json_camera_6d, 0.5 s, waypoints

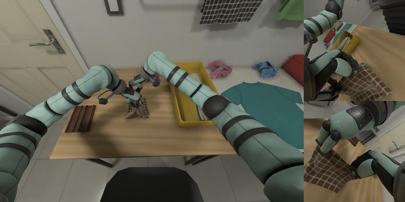R -79 -46 583, 0 60 80, -100 0 0, 0, tips 14 37 103, 18 46 105, 4 47 104. L -78 24 531, 0 59 81, -100 0 0, 0, tips 15 -36 103, 19 -47 104, 5 -47 104. Base. Head 0 46. Camera 550, 0 -59 -81
{"right": {"position": [-0.079, -0.046, 0.583], "rotation": [0.002, 0.802, -0.598, -1.000, 0.002, -0.001], "gripper": 0.000, "thumb": [0.014, 0.037, 0.103], "index": [0.018, 0.046, 0.105], "middle": [0.004, 0.047, 0.104]}, "left": {"position": [-0.078, 0.024, 0.531], "rotation": [0.004, 0.805, -0.593, -1.000, 0.003, -0.003], "gripper": 0.000, "thumb": [0.015, -0.036, 0.103], "index": [0.019, -0.047, 0.104], "middle": [0.005, -0.047, 0.104]}, "base": [0.000, 0.000, 0.000], "head": [-0.001, 0.798]}

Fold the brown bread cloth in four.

{"right": {"position": [-0.108, -0.064, 0.560], "rotation": [0.002, 0.802, -0.597, -1.000, 0.002, -0.002], "gripper": 0.000, "thumb": [0.017, 0.064, 0.087], "index": [0.016, 0.027, 0.094], "middle": [0.004, 0.038, 0.099]}, "left": {"position": [-0.108, 0.006, 0.507], "rotation": [0.004, 0.804, -0.595, -1.000, 0.003, -0.003], "gripper": 0.000, "thumb": [0.018, -0.063, 0.087], "index": [0.016, -0.027, 0.094], "middle": [0.004, -0.038, 0.099]}, "base": [0.000, 0.000, 0.000], "head": [-0.001, 0.798]}
